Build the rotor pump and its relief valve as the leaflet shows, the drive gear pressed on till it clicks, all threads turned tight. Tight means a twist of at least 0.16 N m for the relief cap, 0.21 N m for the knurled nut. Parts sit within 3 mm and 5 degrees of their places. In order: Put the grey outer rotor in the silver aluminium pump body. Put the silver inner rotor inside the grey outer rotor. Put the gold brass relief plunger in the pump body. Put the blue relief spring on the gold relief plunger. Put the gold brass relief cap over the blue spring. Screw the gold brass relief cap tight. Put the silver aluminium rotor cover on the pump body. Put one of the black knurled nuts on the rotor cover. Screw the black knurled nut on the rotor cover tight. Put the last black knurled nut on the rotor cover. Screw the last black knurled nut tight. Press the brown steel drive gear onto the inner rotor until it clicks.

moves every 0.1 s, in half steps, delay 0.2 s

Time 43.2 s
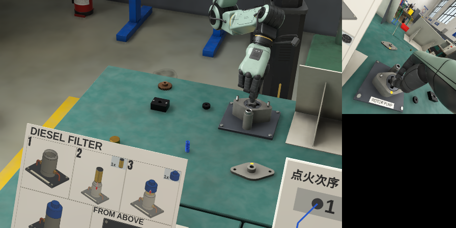C535 R570755641496600496454495411000t520543648i522568650m508554575r487552567e551731746

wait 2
Rt500508498i501492498
R500498500t500499500i500499500
Ri500501500
R500498500
Rt501500500i500501500
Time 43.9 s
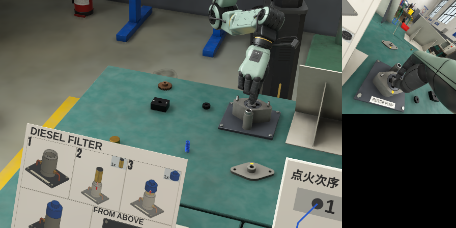C535 R570756641496600496454495411001t520541649i522569651m508554575r487552567e551731746

Rt500499500i500501500
Rt500495499i499505499m500500501r500500501
Rt500492499i499509499m500500502r500498506
Rt500494500i499508500m500498508r500499506
Ri499504500m500496508r500499506
R500490500m500499508r500499506
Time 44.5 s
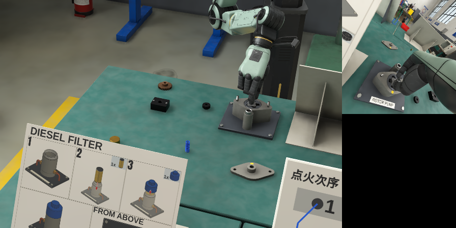C535 R570755641496600496454495411011t520535648i521577650m508554578r487550572e551731746

R500478500i500501500m500501505r500499505
R500466500t500499500m500502504r500499504
R500460500m500500503
R492462488m500500502
R480470475m500500502
